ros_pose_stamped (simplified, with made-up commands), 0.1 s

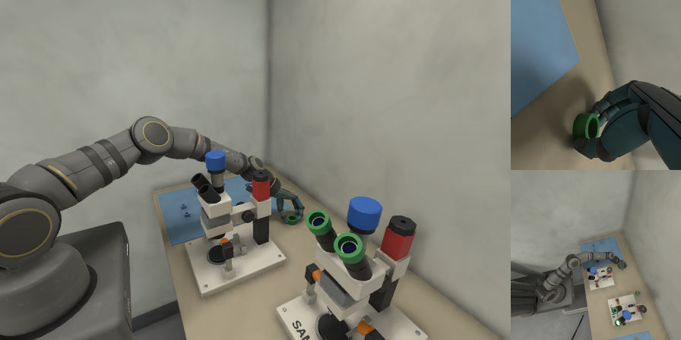R 649 118 795, 0 -48 -88, 100 0 0, 27, tips 13 19 104, 18 60 105, 3 58 105. Base. Camera 258 -405 1284, 40 81 -44, 89 -45 -1
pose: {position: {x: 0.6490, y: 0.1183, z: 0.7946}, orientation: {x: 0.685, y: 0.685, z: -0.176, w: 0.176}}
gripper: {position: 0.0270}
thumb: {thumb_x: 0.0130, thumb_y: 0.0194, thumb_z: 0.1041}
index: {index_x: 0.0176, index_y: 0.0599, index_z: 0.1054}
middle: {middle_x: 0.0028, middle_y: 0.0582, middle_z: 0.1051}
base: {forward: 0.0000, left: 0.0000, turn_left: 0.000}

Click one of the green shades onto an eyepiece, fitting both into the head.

pose: {position: {x: 0.6490, y: 0.1184, z: 0.7936}, orientation: {x: 0.684, y: 0.685, z: -0.177, w: 0.175}}
gripper: {position: 0.0125}
thumb: {thumb_x: 0.0147, thumb_y: 0.0385, thumb_z: 0.0985}
index: {index_x: 0.0173, index_y: 0.0465, index_z: 0.1014}
middle: {middle_x: 0.0034, middle_y: 0.0520, middle_z: 0.1032}
base: {forward: 0.0000, left: 0.0002, turn_left: 0.000}
